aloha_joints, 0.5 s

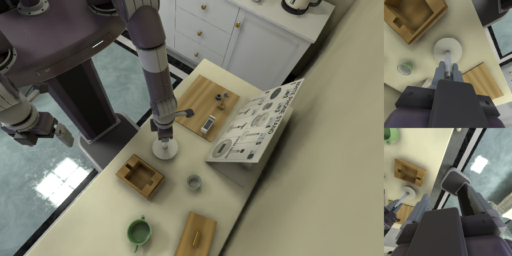R joints 6 9 28 131 1 12 39, 299 -214 1094, 1 0 -100, -71 -70 -1, 94. L joints -16 49 33 77 0 20 -112, 451 75 932, 0 0 -100, -79 61 0, 20. Torso joints 887. Base. Camera 715 -154 1694, -25 38 -89, 72 69 9
[-0.282, 0.864, 0.584, 1.347, 0.002, 0.349, -1.951, 0.21, 0.105, 0.154, 0.480, 2.292, 0.011, 0.207, 0.674, 1.00, 0.887, 0.000, 0.000, 0.000]

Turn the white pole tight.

[-0.281, 0.873, 0.589, 1.341, 0.003, 0.342, -2.684, 0.32, 0.105, 0.153, 0.480, 2.292, 0.011, 0.208, 0.674, 1.00, 0.887, 0.000, 0.000, 0.000]
